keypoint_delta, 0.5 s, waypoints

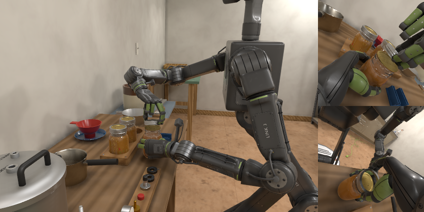R -22 345 980, 1 97 -24, 74 -17 -65, 66, tips 15 6 125, 24 87 125, 7 87 125, -10 43 56, -22 41 51. L -21 435 965, -6 31 95, 100 -1 7, 72, tips 15 -6 124, 24 -93 125, 7 -93 125, -10 -41 57, -22 -41 51. Base. Camera 500, 0 27 96, 100 -1 0

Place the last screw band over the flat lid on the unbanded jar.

R500509494513497494490503513t503535495i498483499m500483497r500500500l500500500 L500500500485500499516500501t502468495i499517500m500516498r500498499l500499499 B500500500
